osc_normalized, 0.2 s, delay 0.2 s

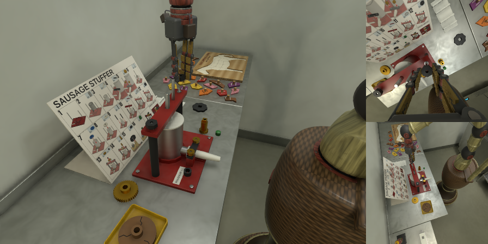R 572 50 269, -2 0 -100, -23 -97 1, 30. Camera 185 618 560, 45 -68 -58, -83 -56 2

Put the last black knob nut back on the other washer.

[-0.001, -0.002, -0.016, 0.000, -0.001, 0.009, 0.66]
